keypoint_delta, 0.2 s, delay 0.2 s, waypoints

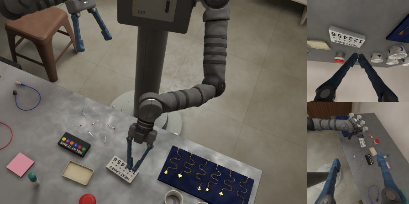R -139 928 849, 34 73 -59, -61 -31 -73, 124. L 17 1232 509, -21 75 -63, 93 -5 -37, 4. Camera 1320, 6 84 55, 100 -8 0

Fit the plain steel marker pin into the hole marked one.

L500508496496501503504499497
